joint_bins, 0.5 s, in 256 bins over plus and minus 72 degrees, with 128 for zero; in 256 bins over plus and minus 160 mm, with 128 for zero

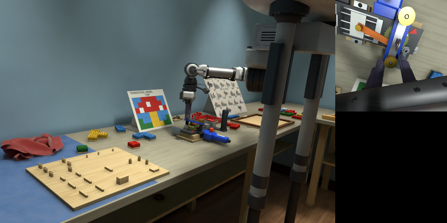R joints 71 88 -90 122 -91 92 -163, 643 -70 108, -1 0 -100, -56 83 0, 31. Torso joints 616. Base. Camera -254 925 397, 71 -68 -20, -68 -73 7

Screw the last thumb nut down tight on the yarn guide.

128 128 128 128 128 128 157 0 128 128 128 128
